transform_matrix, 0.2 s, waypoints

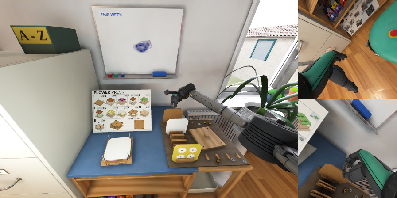R 742 -223 982, 15 -1 -99, 99 -2 15, 17, tips 15 31 124, 24 63 125, 6 63 126, -10 40 66, -21 39 60. L 50 374 457, -34 19 -92, -94 -2 34, 96, tips 15 12 123, 21 -106 124, 4 -106 125, -13 -107 122, -28 -104 102. Base. Head -3 26. Camera 119 -5 1392, 87 -5 -50, -6 -100 0
right matrix: 0.022 0.988 0.152 0.742 1.000 -0.021 -0.008 -0.223 -0.005 0.152 -0.988 0.982; gripper: 0.017; thumb: 0.015 0.031 0.124; index: 0.024 0.063 0.125; middle: 0.006 0.063 0.126; ring: -0.010 0.040 0.066; little: -0.021 0.039 0.060
left matrix: -0.051 -0.939 -0.341 0.050 -0.982 -0.016 0.190 0.374 -0.184 0.344 -0.921 0.457; gripper: 0.096; thumb: 0.015 0.012 0.123; index: 0.021 -0.106 0.124; middle: 0.004 -0.106 0.125; ring: -0.013 -0.107 0.122; little: -0.028 -0.104 0.102
base: 0.000 0.000 0.000
head: -0.059 0.458

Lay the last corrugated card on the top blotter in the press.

right matrix: 0.025 0.989 0.148 0.747 1.000 -0.024 -0.005 -0.223 -0.001 0.148 -0.989 0.967
left matrix: -0.050 -0.940 -0.337 0.050 -0.982 -0.016 0.188 0.374 -0.182 0.340 -0.923 0.457
